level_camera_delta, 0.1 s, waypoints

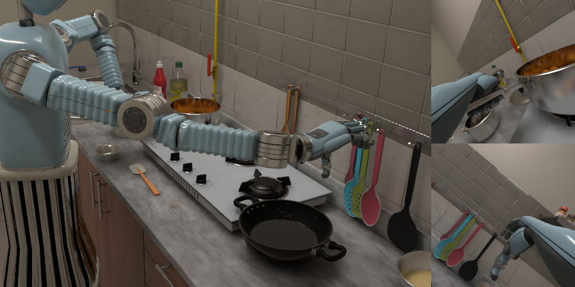R 304 479 1058, 41 87 28, 71 -50 49, 95, tips 16 34 126, 25 145 127, 6 145 127, -11 145 122, -28 148 106. L -232 679 1866, 27 94 23, -19 28 -94, 0, tips 59 -136 66, 23 -76 80, 6 -77 76, -13 -72 72, -30 -69 64. Camera 779, 1 39 92, 100 -3 0

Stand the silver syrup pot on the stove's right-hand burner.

R499500499500500500501t500499500i500502500m500501500r500500500l500500500 L507478500501500485500t497499499i501499497m500500498r500500498l500500499
